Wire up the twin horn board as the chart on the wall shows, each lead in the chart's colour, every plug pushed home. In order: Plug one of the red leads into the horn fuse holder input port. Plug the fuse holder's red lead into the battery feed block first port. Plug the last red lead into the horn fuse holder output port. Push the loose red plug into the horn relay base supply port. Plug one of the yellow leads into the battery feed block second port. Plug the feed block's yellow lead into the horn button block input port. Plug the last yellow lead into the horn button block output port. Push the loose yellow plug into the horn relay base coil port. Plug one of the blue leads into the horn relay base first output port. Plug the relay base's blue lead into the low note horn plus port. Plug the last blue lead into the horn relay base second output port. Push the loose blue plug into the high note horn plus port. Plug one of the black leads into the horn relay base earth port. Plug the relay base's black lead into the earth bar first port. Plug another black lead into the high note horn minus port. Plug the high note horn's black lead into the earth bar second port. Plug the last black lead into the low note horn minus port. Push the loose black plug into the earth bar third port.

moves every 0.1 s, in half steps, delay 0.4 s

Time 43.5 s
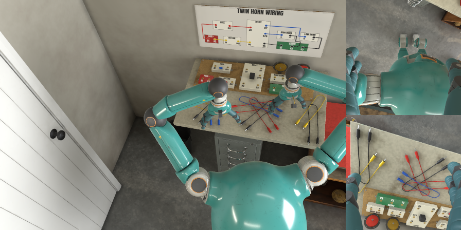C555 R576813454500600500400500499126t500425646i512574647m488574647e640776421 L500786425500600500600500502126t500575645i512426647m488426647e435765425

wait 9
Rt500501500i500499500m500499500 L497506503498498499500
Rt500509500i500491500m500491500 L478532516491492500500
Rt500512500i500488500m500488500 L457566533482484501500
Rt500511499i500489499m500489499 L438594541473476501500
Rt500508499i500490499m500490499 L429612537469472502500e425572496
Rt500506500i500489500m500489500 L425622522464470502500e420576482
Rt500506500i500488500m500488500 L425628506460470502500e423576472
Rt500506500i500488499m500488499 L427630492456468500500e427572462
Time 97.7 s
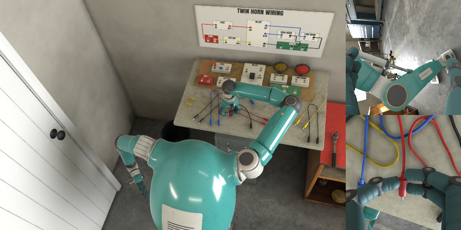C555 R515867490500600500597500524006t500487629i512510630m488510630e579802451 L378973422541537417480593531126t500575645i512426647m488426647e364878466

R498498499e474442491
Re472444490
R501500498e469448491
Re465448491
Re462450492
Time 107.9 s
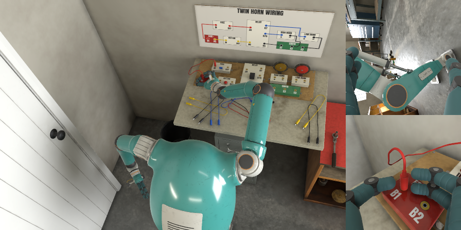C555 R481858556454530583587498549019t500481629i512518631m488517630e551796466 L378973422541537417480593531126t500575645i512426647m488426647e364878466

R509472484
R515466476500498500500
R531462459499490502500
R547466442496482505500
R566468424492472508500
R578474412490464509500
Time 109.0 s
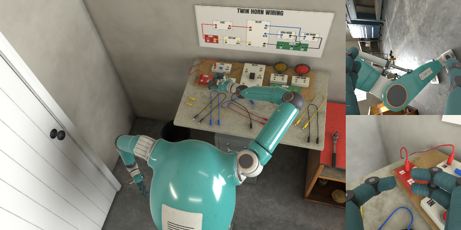C555 R500845533434532568573507568019t500482629i512518631m488518630e586798442 L378973422541537417480593531126t500575645i512426647m488426647e364878466

R584506404470498478500
R582512407467500470500e513462412
R581516409468502464500
R574520417468500458500
R569526423470498454500
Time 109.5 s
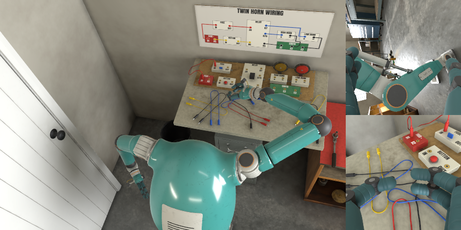C555 R523844507434553554569512572019t500482629i512518631m488518630e600797414 L378973422541537417480593531126t500575645i512426647m488426647e364878466

R559526434473496453500
R552528442475492452500
R543528451479490449500
R536530457483486449500
R528528466487484451500e486476531
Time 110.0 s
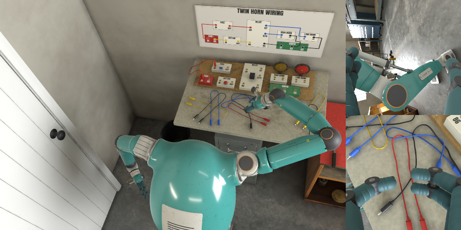C555 R542851485460584536572504570019t500482629i512518631m488518630e602793399 L378973422541537417480593531126t500575645i512426647m488426647e364878466

R524530471489484451500
R516528479492484459500
R510528487496488470500
R505518493498494484500
R502506496
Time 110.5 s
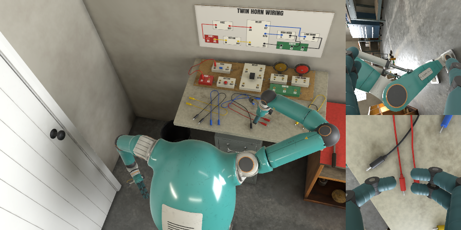C555 R552859474500598520560484579019t500482629i512518631m488518630e599789405 L378973422541537417480593531126t500575645i512426647m488426647e364878466

hold
R500500500
R500504500
R504522502500506500500
R505540502500512500500
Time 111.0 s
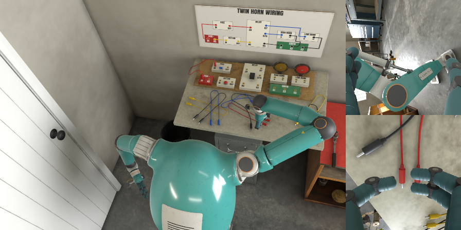C555 R554863472512597519553478582019t500482629i512518631m488518630e598788409 L378973422541537417480593531126t500575645i512426647m488426647e364878466

R505540502500510500500
R502528501
R500518500
R500512500
R500510500t500499501
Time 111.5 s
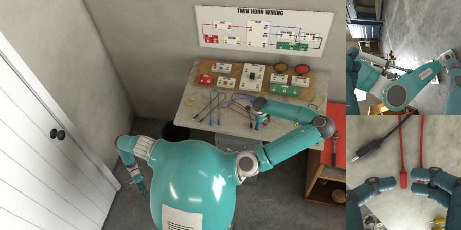C555 R555869473513598518557478579019t500482629i512518631m488518630e598789412 L378973422541537417480593531126t500575645i512426647m488426647e364878466

hold
Rt500498502
hold
Rt500503502i500496500m500496501
R502510501t500504501i500495500m500495500
Rt500504501i500495500m500495500
Rt500504501i500495500m500495500
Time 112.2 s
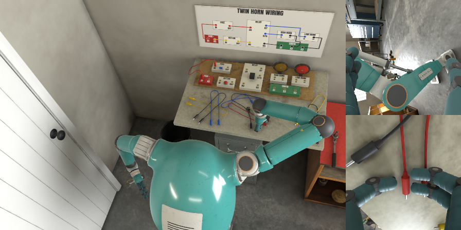C555 R555871472513598517557479579017t500483628i512518631m488518630e598790412 L378973421541537417480593531126t500575645i512426647m488426647e364878466

Ri500495500m500495500
Rt500504501i500495500m500495500
Rt500499501i500495500m500501500
Rt500499500i500499499m500499499
Rt500502499i500498498m500497498
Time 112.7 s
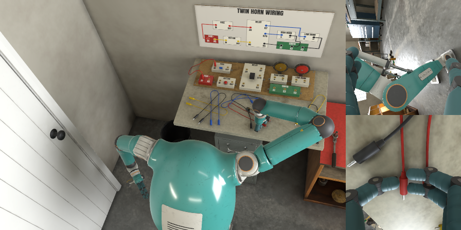C555 R555871472512598517558479579007t500487629i512511631m488511631e598790412 L378973421541537417480593531126t500575645i512426647m488426647e364878466

Rt500504499i500498498m500496499
hold
Rm500497499
hold
hold
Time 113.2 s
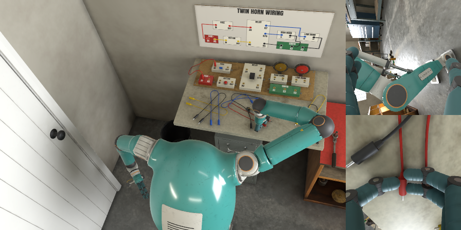C555 R555871472513598518558478579005t500487628i512508630m488510630e598790413 L378973421541537417480593531126t500575645i512426647m488426647e364878466

R502508501500500500500
R499508497494500504500
R496508494487500510500e498496505
R494508489484500511500e498496505
R491508485484500511500e498498505
R489512484482500512500
R491512485480500515500
R494512489486500511500
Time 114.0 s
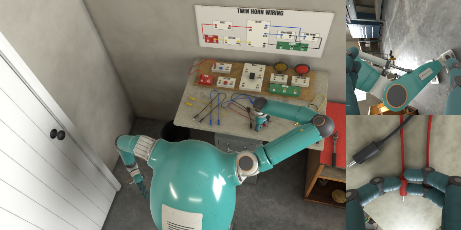C555 R554872472508599512558485580004t500488629i512509630m488511630e598789413 L378973422541537417480593531126t500575645i512426647m488426647e364878466

R497510492
R499504493
R499494493
R500482496
R501474498
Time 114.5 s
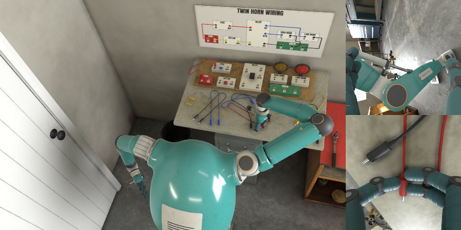C555 R552872470499600500559501581005t500488629i512509629m488510629e598790414 L378973422541537417480593531126t500575645i512426647m488426647e364878466

R500480500
hold
hold
hold
R517502492t500502499
